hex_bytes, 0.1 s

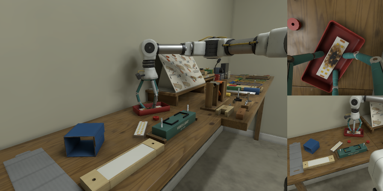R 26 241 767, 2 100 2, -38 -1 93, 55, tips 0 -40 199, 26 15 199, -27 16 199. Camera 256, -1 22 97, 100 3 0

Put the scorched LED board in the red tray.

80180376F800800800A8D80082880380D807801800800800
